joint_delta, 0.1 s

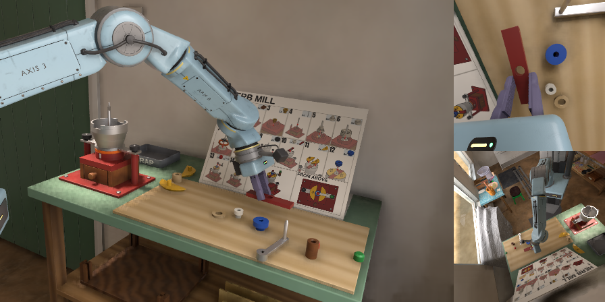R joints -15 62 4 66 -51 54 -107, 744 123 69, 28 -32 -90, -74 -67 0, 23. Torso joints 480. Base. Camera 410 -625 429, 29 91 -30, 96 -28 7

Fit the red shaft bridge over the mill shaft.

R453459478529512568571477 B500500500
